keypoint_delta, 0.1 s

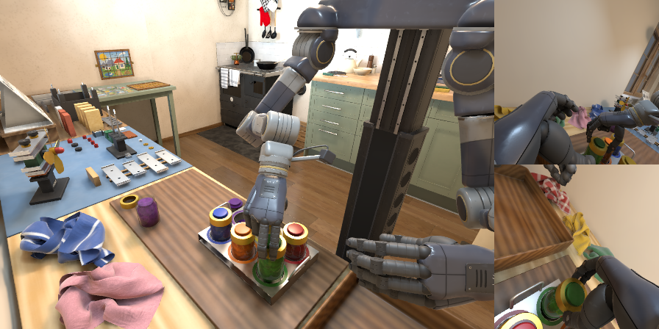R 51 394 398, 0 100 -2, -28 -2 -96, 50, tips 14 15 124, 24 80 125, 6 79 125, -10 42 56, -22 42 51. L 189 288 287, -60 38 71, 80 32 51, 76, tips 15 -1 124, 21 -93 126, 4 -92 125, -12 -92 121, -28 -94 108. Base. Camera 524, 0 47 88, 100 0 0

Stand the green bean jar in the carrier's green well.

R500510501495500485504501514t504535490i498482497m500483495r500499500l500500500 L500500500504501503496498498t500500500i500499500m500500500r500500500l500499499 B500500500
